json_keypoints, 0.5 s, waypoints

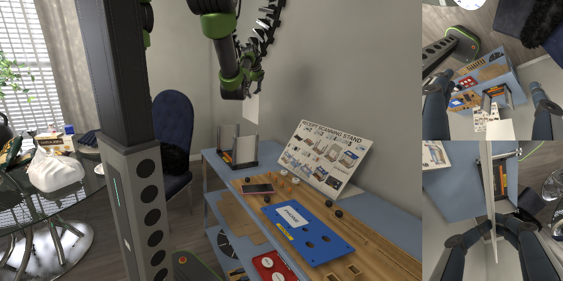R 655 45 413, 0 26 -97, -86 50 14, 0, tips 0 -8 144, 12 7 146, -12 7 146. L 242 563 392, 16 -29 -94, 88 48 0, 126, tips 0 75 145, 12 -74 147, -12 -74 147. Base. Camera -368 -670 582, 65 67 -34, 71 -70 -2
{"right": {"points": [655.0, 13.6, 528.4, 663.3, 39.9, 411.1, 646.2, 49.8, 413.9], "thumb": [0.0, -7.5, 144.0], "index": [11.5, 7.1, 145.9], "middle": [-11.5, 7.4, 145.8]}, "left": {"points": [222.4, 597.5, 504.9, 305.6, 597.8, 391.7, 177.7, 527.2, 391.8], "thumb": [0.0, 75.2, 145.4], "index": [11.5, -74.1, 146.5], "middle": [-11.5, -74.1, 146.5]}, "base": [0.0, 0.0, 0.000]}

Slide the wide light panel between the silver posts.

{"right": {"points": [667.5, 38.6, 511.1, 672.7, 66.4, 394.1, 654.7, 74.5, 396.9], "thumb": [0.0, 13.6, 132.0], "index": [11.5, -12.7, 135.1], "middle": [-11.5, -11.3, 136.4]}, "left": {"points": [222.1, 596.7, 505.4, 305.5, 596.7, 392.4, 177.4, 526.4, 392.3]}, "base": [0.1, -0.8, 0.000]}
